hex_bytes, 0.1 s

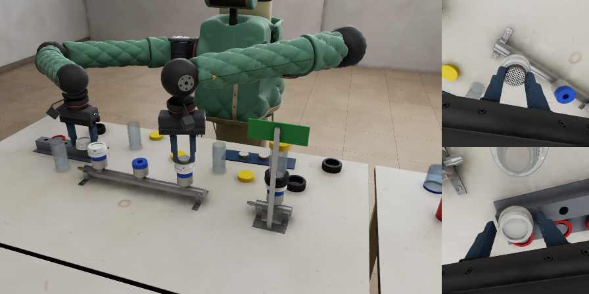R -424 563 1061, 0 100 0, -95 0 33, 66. L -90 485 845, 0 100 0, -100 0 -2, 32. Base. Camera 612, 0 48 88, 100 -1 0

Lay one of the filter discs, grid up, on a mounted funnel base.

800800800800800800A3A7FF8058008008008008B2800800800
